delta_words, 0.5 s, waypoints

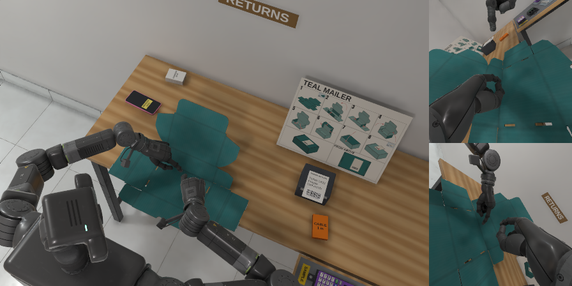R -2 1297 607, 19 92 34, -27 -29 92, 0, tips 33 78 95, 28 110 121, 5 40 64, -10 38 59, -22 38 55. L -113 1407 764, 17 99 -2, -98 17 10, 0, tips 32 -78 95, 29 -110 121, 5 -40 64, -10 -38 59, -22 -38 54. Base. Camera 2257, 4 85 53, 100 -5 0

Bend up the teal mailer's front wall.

R left 35 down 65 near 56 tipaway 3 ccw 2 tipright 7t500500500i500500500m500500500r500499500l500500500 L right 19 down 44 away 32 tipaway 0t500500500i500501500m500500501r500500500l500500501 B500500500
